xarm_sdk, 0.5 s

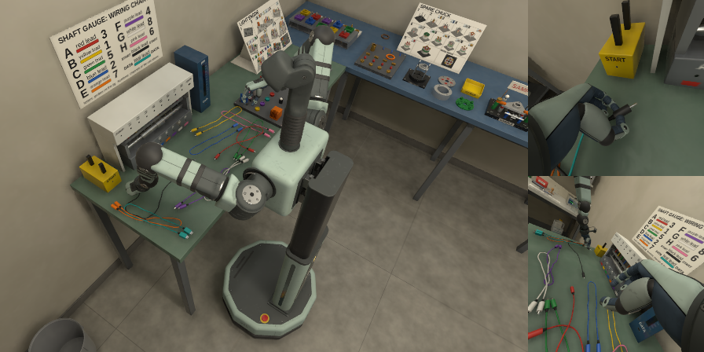R 392 -300 1102, 4 42 -91, 67 66 33, 14, tips 13 21 105, 13 58 105, 6 36 62, -8 34 55. L 585 211 901, 21 -50 -84, -68 -70 24, 3, tips 14 -27 90, 15 -48 92, 5 -38 53, -8 -36 47. Base. Camera -221 718 2106, 27 -56 -79, -85 -53 8
right.set_servo_cartesian([392.4, -300.4, 1101.6, 159.8, -14.7, 139.9])
right.set_gripper_position(145)
right.move_thumb(12.7, 20.6, 104.5)
right.move_index(12.7, 57.6, 105.1)
right.move_middle(5.5, 36.3, 62.4)
right.move_ring(-8.2, 33.7, 55.4)
left.set_servo_cartesian([585.3, 210.9, 900.5, 163.9, -28.8, -36.3])
left.set_gripper_position(27)
left.move_thumb(14.3, -27.4, 90.2)
left.move_index(15.3, -47.5, 91.9)
left.move_middle(5.3, -37.6, 52.7)
left.move_ring(-8.3, -36.2, 46.9)
base.move(0.0, 0.0, 0.0)

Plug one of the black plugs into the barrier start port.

right.set_servo_cartesian([392.4, -300.6, 1101.5, 159.7, -14.7, 139.9])
right.set_gripper_position(148)
right.move_thumb(12.8, 20.8, 104.4)
right.move_index(12.7, 58.2, 105.2)
right.move_middle(5.5, 36.2, 61.7)
right.move_ring(-8.2, 33.7, 55.5)
left.set_servo_cartesian([586.3, 236.3, 901.8, 156.8, -27.7, -11.9])
left.set_gripper_position(0)
left.move_thumb(16.5, -43.2, 82.0)
left.move_index(18.8, -32.7, 82.8)
left.move_middle(5.3, -37.1, 53.4)
left.move_ring(-8.3, -36.2, 46.8)
